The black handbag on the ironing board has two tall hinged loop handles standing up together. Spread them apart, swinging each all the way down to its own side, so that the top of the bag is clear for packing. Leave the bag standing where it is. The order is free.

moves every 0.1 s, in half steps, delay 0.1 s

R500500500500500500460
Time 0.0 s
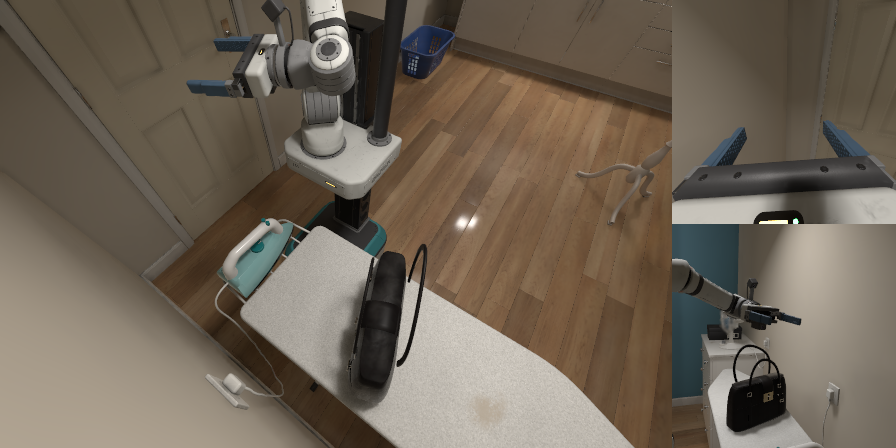C556 R442571385402507519519491598110e488545463

R508506493500498496460
R523516479499494488460
R538526465496488480460
R553536452495484473460
R560540446494482469460
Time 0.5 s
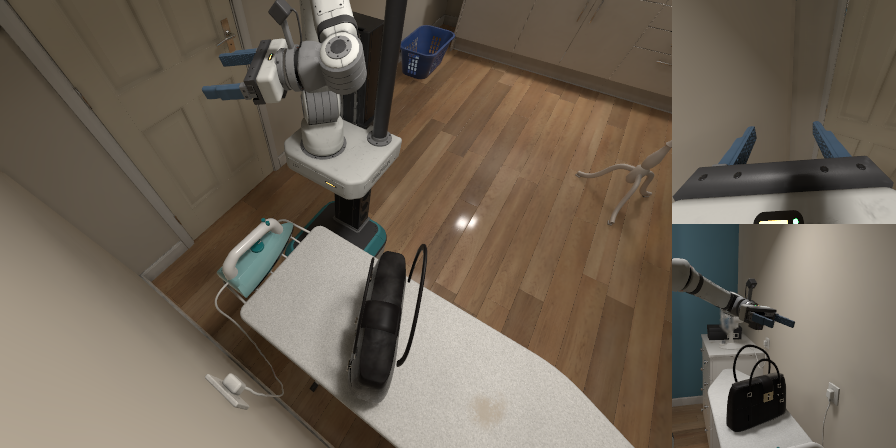C556 R447575380402517513512492599076e488545461

R563540443495482467460
R562540445495482467460
R562540445493482466460
R562538445493482466462
R565538444493482466500
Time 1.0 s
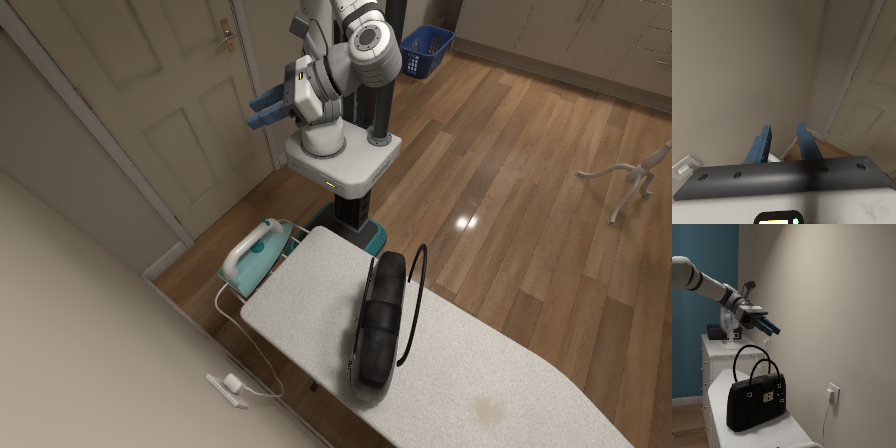C556 R464586365411545496494496600031e490545455

R565538444495482467500
R564538446495480467500
R566538447495480467500
R566536447493482468500
R567538445493482466500
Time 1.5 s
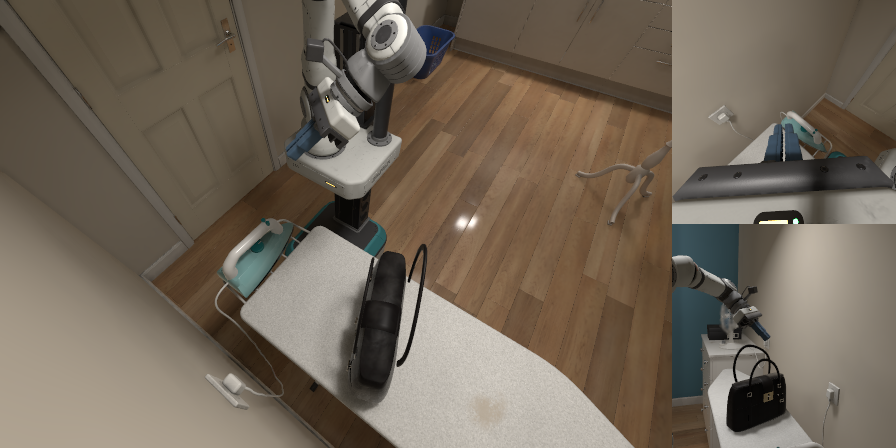C556 R481596351430568480477505597003e493545450

R568540443493482466500
R568538443493482466500
R568540443495480467500
R568542443495480467500
R568544443493482466500
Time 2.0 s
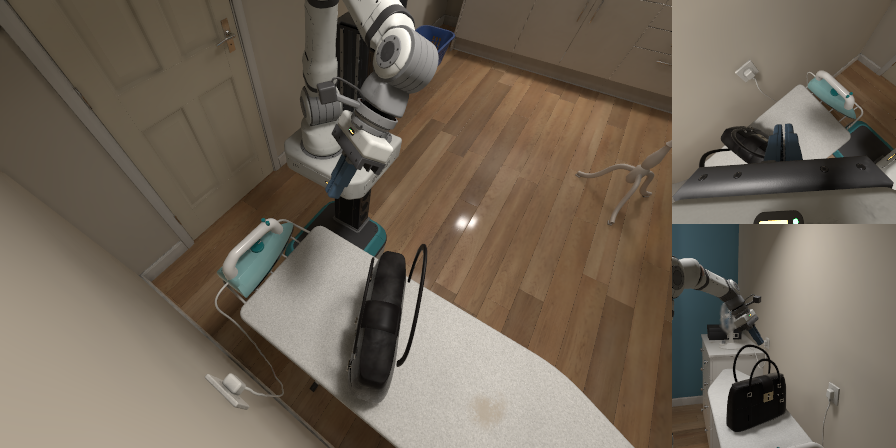C556 R499606336457584467464518592003e495547443

R569544441493482466500
R569544441493482468500
R562542445494482471500
R555538452495484473500
R542532462497488479500
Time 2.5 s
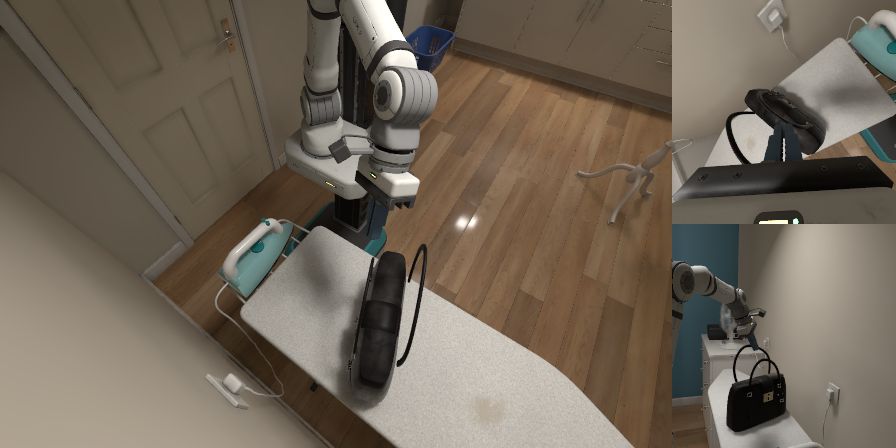C556 R517617321488590458458534584003e497549434

R530524472497492483500
R519514482498494490500
hold
hold
hold
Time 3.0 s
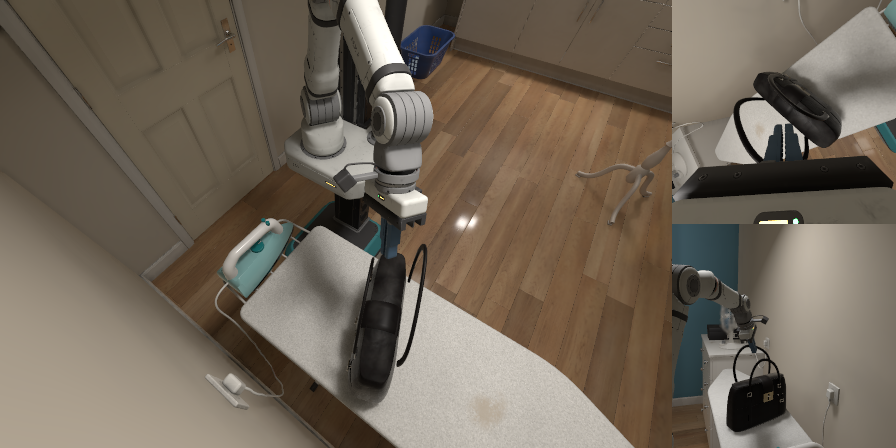C556 R523622315499590456457540581003e498551428

hold
R501502498
R502512490
R505526480
R503542469501500498500
R500550461
R486544467
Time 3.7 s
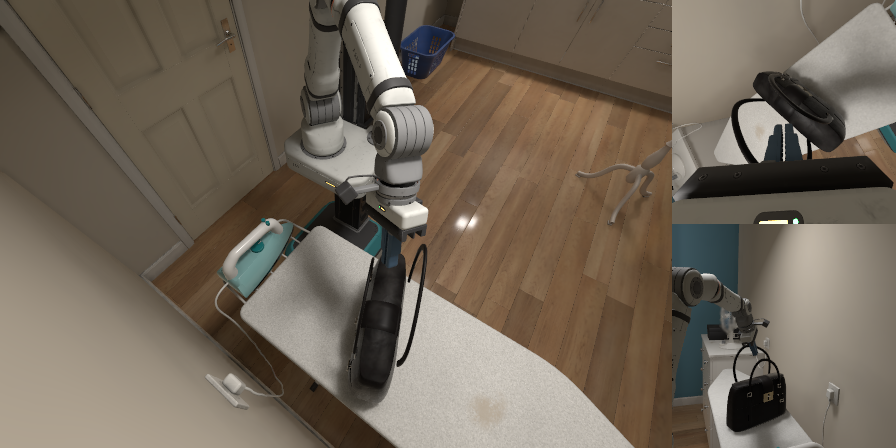C556 R523627312499590456457539581003e499553424

R473530481498500499500
R461512500
R454500510
R445498515
R437502518
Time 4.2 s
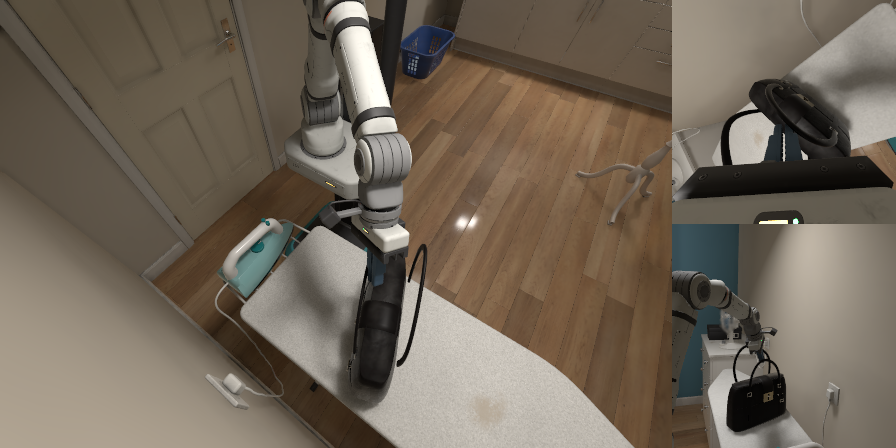C556 R516633308500590456457540581003e497554420

R431510517
R431518517
R433528518
R437534518
R442544517
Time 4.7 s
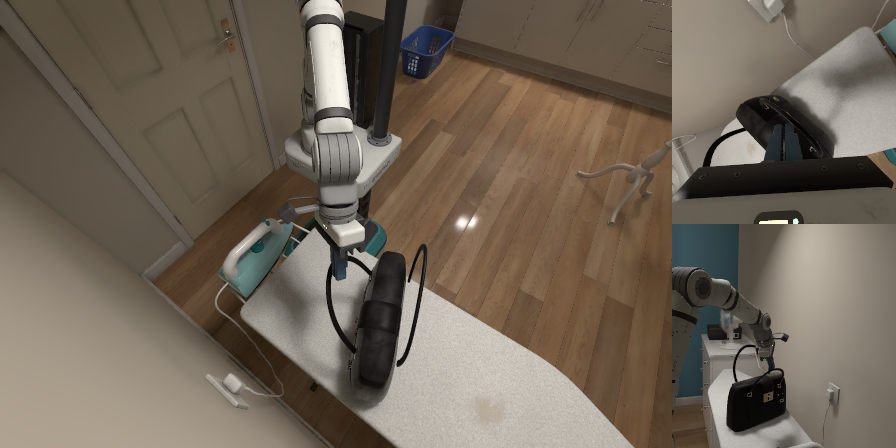C556 R499637312500589455457540581003e491552425

R445548515
R455548512
R465544508
R477538507
R485530504
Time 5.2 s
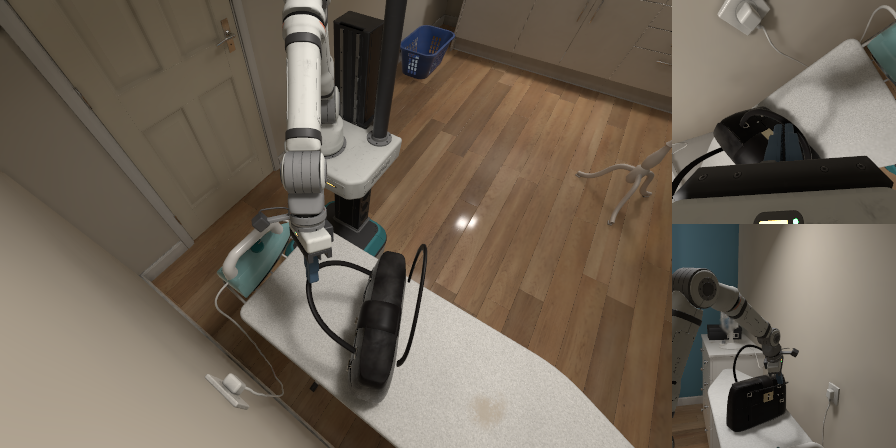C556 R486649316500590455457540581003e487553423

R490518502
R495512502
hold
hold
hold
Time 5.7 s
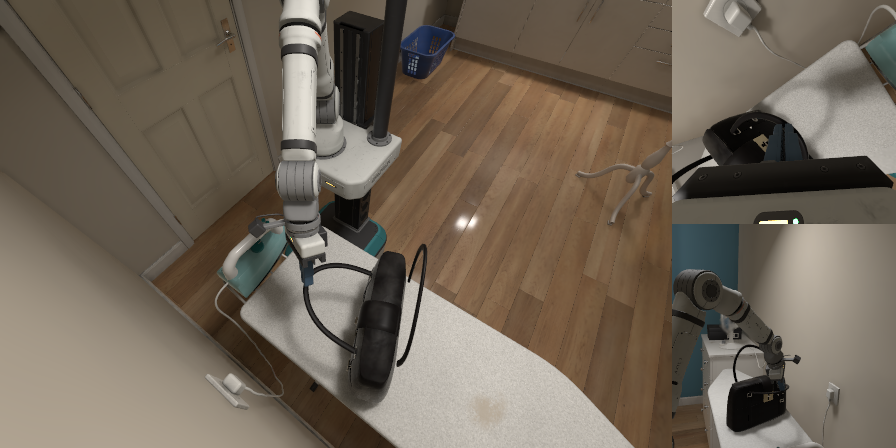C556 R483654316500590455457540581003e487553421

R504484502
R510466502500498500500
R523444502500496500500
R537430501501492498500
R551418499499490497500
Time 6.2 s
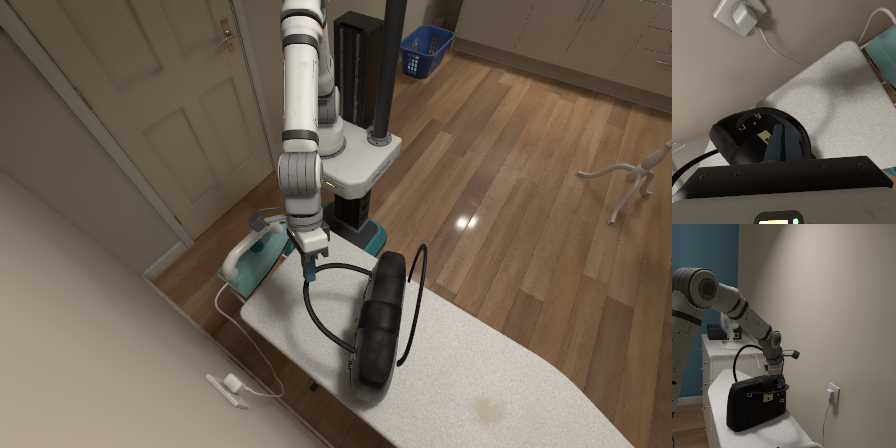C556 R486648317500590456456540580003e487552424

R564410499499490497500
R574412496501490498500
R580416493501488498500
R586424491499488497500
R587430491499490497500
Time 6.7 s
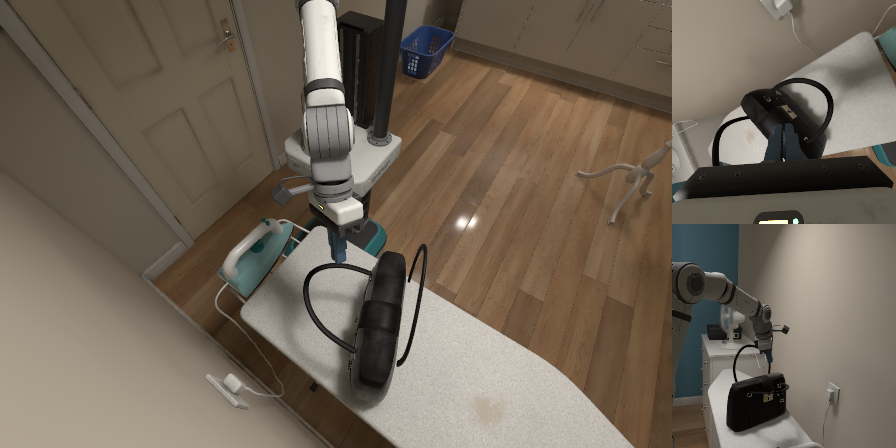C556 R503625316506590456449541576003e491550431

R584444494499490497500
R576462493499492497500
R558482493501494498500
R544496496501496498500
R523500497
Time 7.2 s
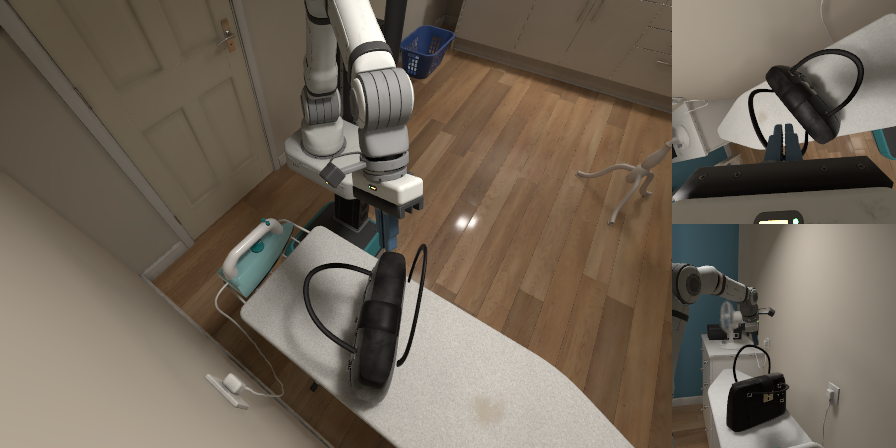C556 R523613314511589456444542572003e496551429

hold
R500500500
hold
R501504498
R501518492
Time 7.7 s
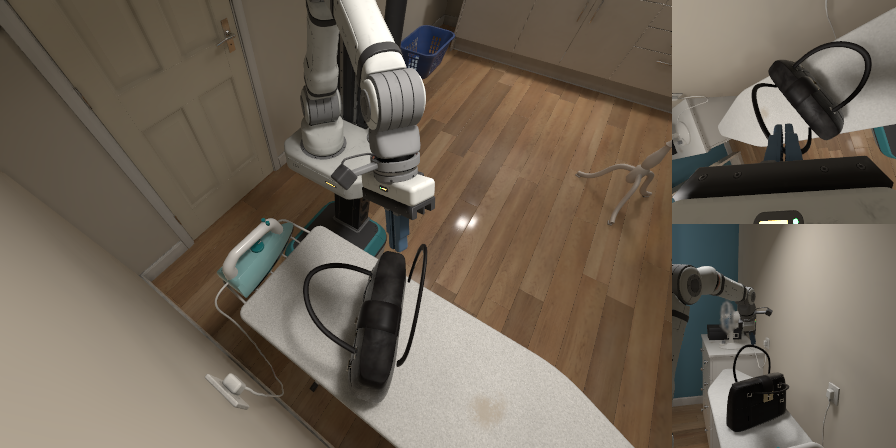C556 R526613314512589456444542571003e497551429

R506534483500498500500
R518542475
R532538473
R545522479497500501500
R551506484
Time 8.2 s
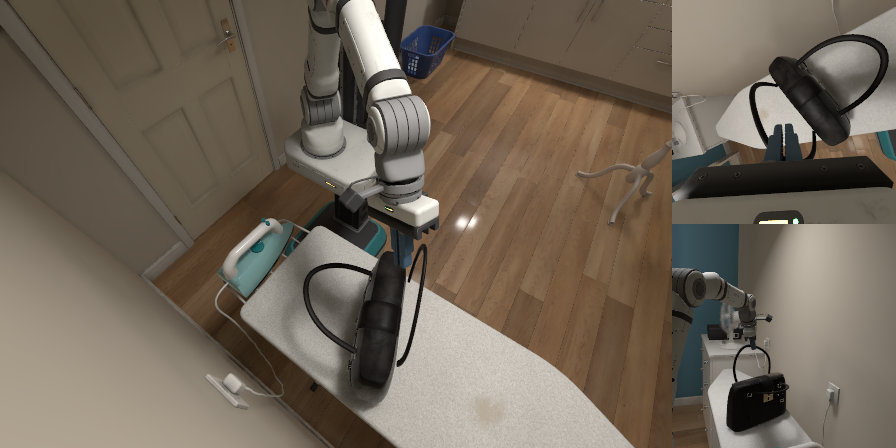C556 R530621309512589457443542571003e499553423

R561498486
R572504482
R587516478
R595526475
R597538476
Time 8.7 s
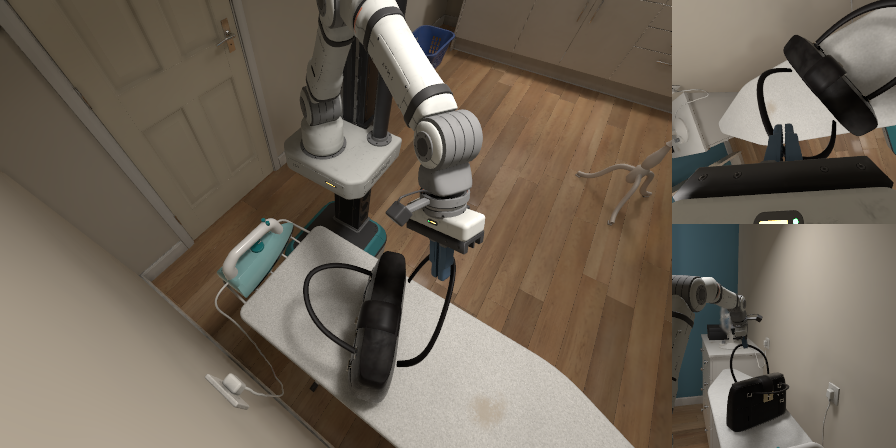C556 R547623304512589456443542570003e507558416

R591550478
R583564481
R574570481
R562570484
R547566488
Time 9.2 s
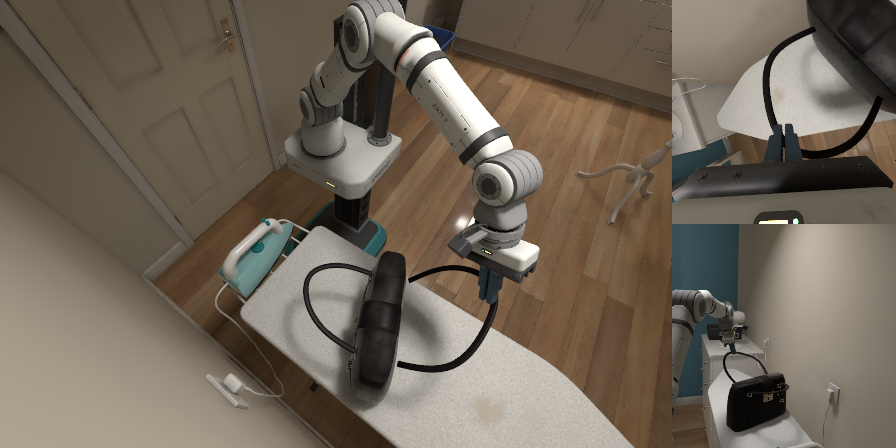C556 R570637298512589456443542570003e520569405

R532554493
R521542497
R512526497
R507518499
hold
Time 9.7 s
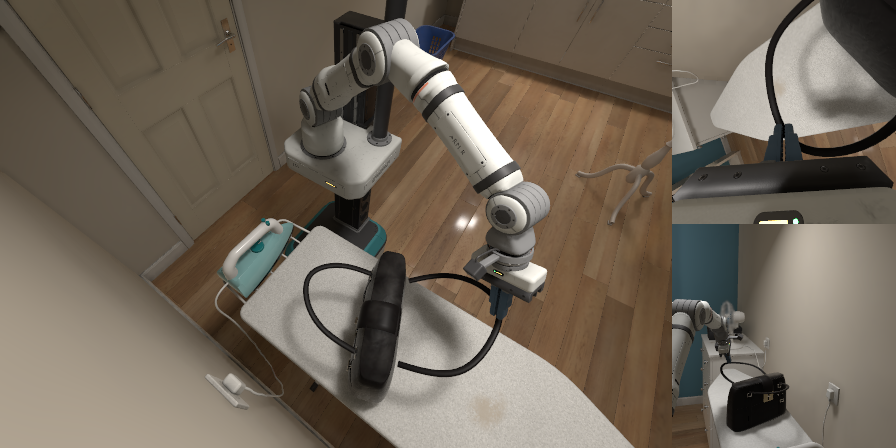C556 R578650296512589456443543570003e526576400

hold
hold
R496486505500500500540
R491468509501498498540
R486446520500498496540
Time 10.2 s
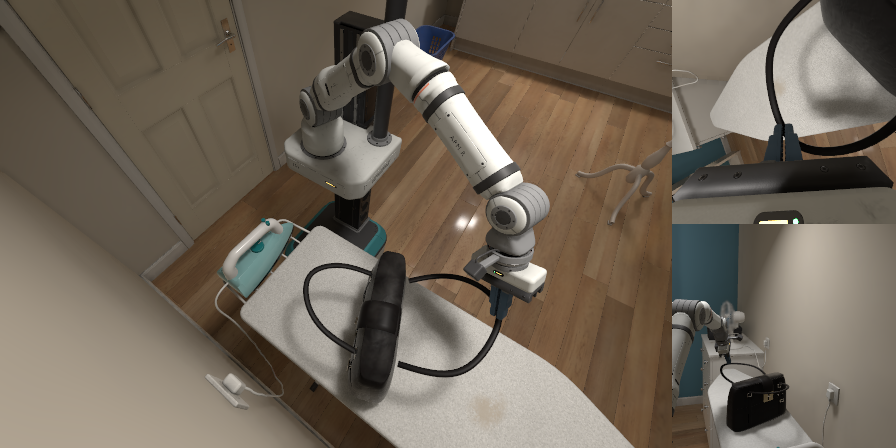C556 R578649297512589456443543570003e526576400

R482432534501498494540
R479422552500496491540
R475420565500494489540
R475428565500494491540
R478442558501496492540
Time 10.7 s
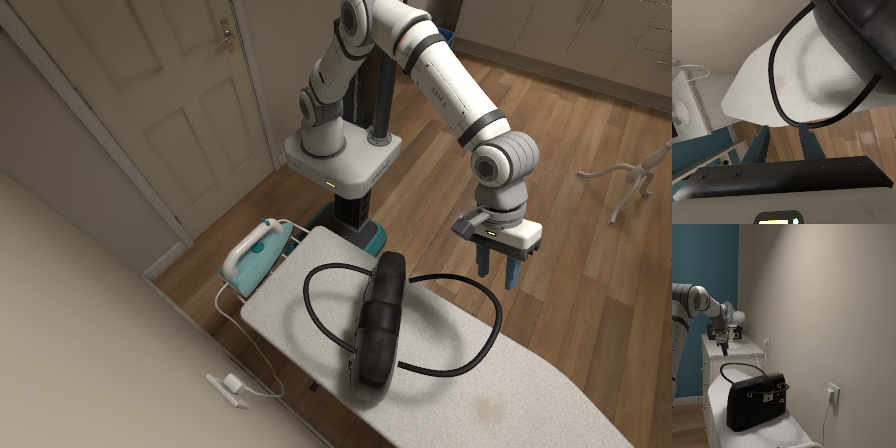C556 R573631309520587456444547568045e517564412

R485458542502498495540
R489468528502498496540
R494482513501498498540
R498494505500500500533
hold
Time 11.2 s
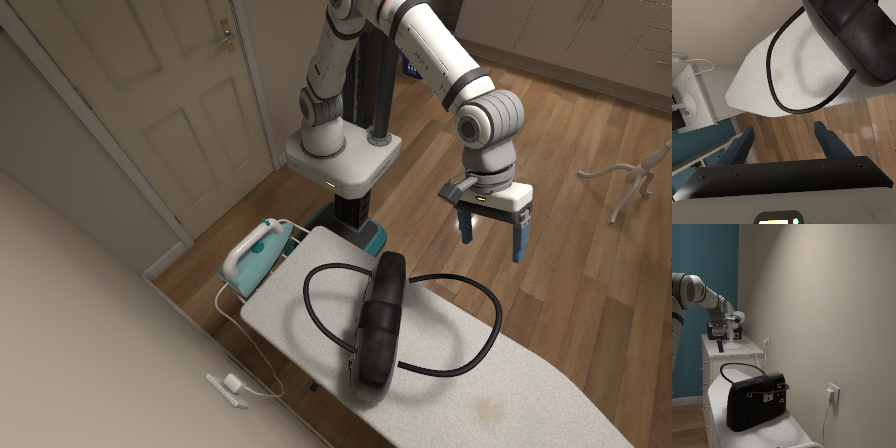C556 R570622317525587457444549567090e511556422

hold
hold
hold
hold
hold
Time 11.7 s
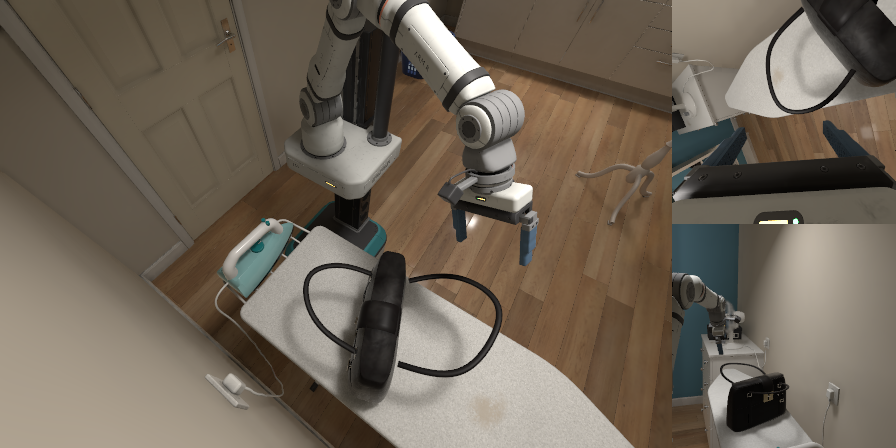C556 R570622317524587457444549567110e511556422

hold
hold
hold
hold
hold
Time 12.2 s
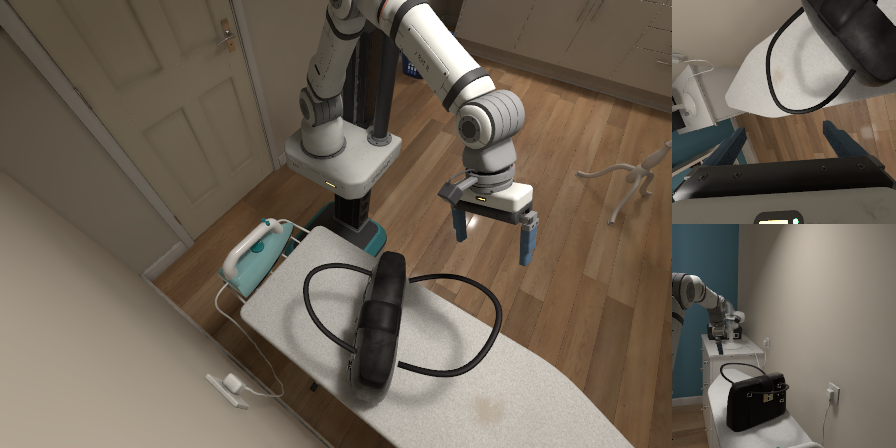C556 R570622317524587457444549567110e511556422

done
